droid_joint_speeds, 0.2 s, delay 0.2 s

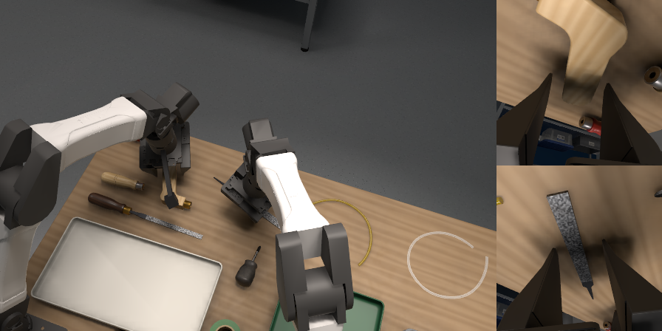R joints 31 41 73 55 81 -39, 451 -69 13, 9 22 -97, -94 33 -1, 48. L joints 19 33 84 50 101 41, 469 159 19, 26 10 -96, -39 92 -1, 56. Camera 22 -158 935, 49 15 -86, 33 -94 3

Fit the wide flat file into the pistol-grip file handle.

[0.01, 0.00, 0.00, -0.01, 0.01, 0.02, 0.93, 0.00, 0.00, 0.01, -0.01, 0.00, 0.00, 0.73]
